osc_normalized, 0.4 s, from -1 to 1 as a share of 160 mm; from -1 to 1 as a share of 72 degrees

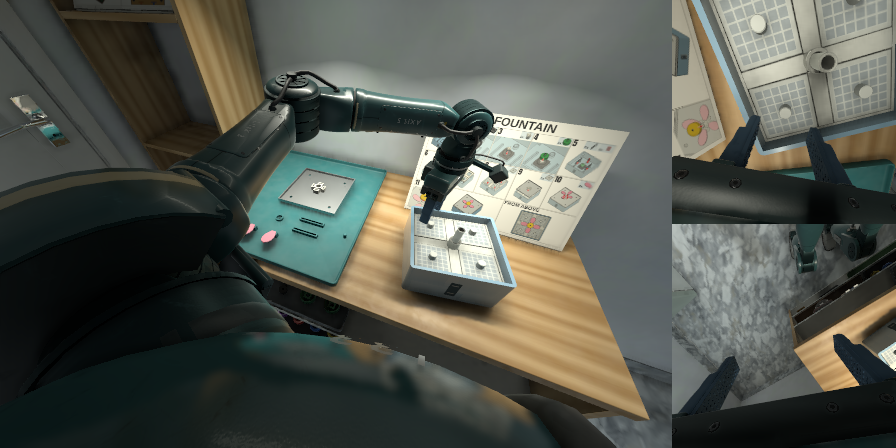R 295 -295 320, 0 0 -100, 0 100 0, 110. L 536 163 118, -1 0 -100, -100 -1 1, 55. Base. Head 43 46. Camera 88 55 481, 51 48 -71, 69 -73 0

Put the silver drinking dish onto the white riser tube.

[0.000, 0.000, 0.000, 0.000, 0.000, 0.000, -1.00, -0.053, 0.540, 0.001, 0.004, 0.001, 0.068, 0.01, 0.000, 0.000, 0.000, 0.000, 0.000]
